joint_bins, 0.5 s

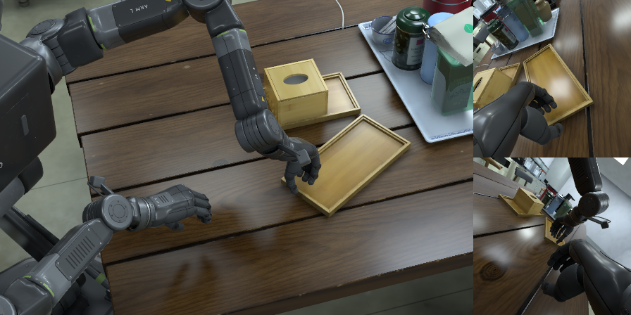R joints 91 23 -98 115 -143 37 -128, 419 127 828, 14 31 -94, 39 85 34, 30, tips 15 24 124, 21 69 125, 4 69 125, -12 70 122, -27 72 109. L joints -61 137 47 95 72 -74 133, 565 346 790, 10 -11 -99, -26 -96 9, 30, tips 15 -24 124, 21 -70 125, 4 -69 125, -12 -70 122, -27 -72 109. Torso joints 190. Camera 1062 -646 2077, -38 57 -73, 86 51 -5

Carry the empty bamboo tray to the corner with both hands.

128 128 128 128 128 128 128 79 128 128 128 128 128 128 128 128 128 128 128 128 128 128 128 122 131 127 124 126 132 130 81 128 128 128 128 128 128 128 128 128 128 128 128 128 128 128 128
